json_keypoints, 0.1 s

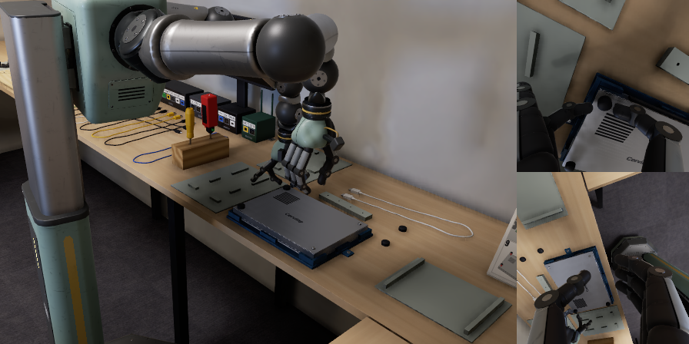R 356 -379 1032, 0 -1 -100, -100 0 0, 36, tips 0 -28 145, 23 26 146, 0 26 147, -23 26 147. L 529 -28 825, 1 0 -100, 54 -84 1, 26, tips 0 23 129, 23 -100 132, 0 -21 131, -23 -98 133. Base. Camera -277 -1212 1532, 47 78 -42, 86 -50 2
{"right": {"points": [356.0, -378.1, 1152.1, 383.5, -378.8, 1032.0, 327.9, -378.6, 1032.1], "thumb": [0.0, -27.5, 144.9], "index": [23.0, 26.0, 146.5], "middle": [0.0, 25.7, 146.9], "ring": [-23.0, 26.0, 146.9]}, "left": {"points": [527.7, -27.8, 945.4, 540.9, -47.4, 825.5, 516.3, -8.6, 825.3], "thumb": [0.0, 22.7, 128.7], "index": [23.0, -100.0, 131.6], "middle": [0.0, -21.0, 130.6], "ring": [-23.0, -97.8, 133.2]}, "base": [0.0, 0.0, 0.000]}

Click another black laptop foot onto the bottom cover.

{"right": {"points": [356.2, -377.9, 1151.9, 383.3, -378.8, 1031.8, 328.4, -378.5, 1031.9], "thumb": [0.0, -27.7, 144.7], "index": [23.0, 25.7, 146.4], "middle": [0.0, 25.4, 146.9], "ring": [-23.0, 25.9, 146.9]}, "left": {"points": [527.5, -28.1, 940.9, 541.0, -48.2, 821.1, 515.8, -8.5, 820.8], "thumb": [0.0, 23.5, 128.6], "index": [23.0, -102.7, 129.3], "middle": [0.0, -20.7, 130.5], "ring": [-23.0, -102.4, 128.7]}, "base": [0.1, -0.1, 0.000]}
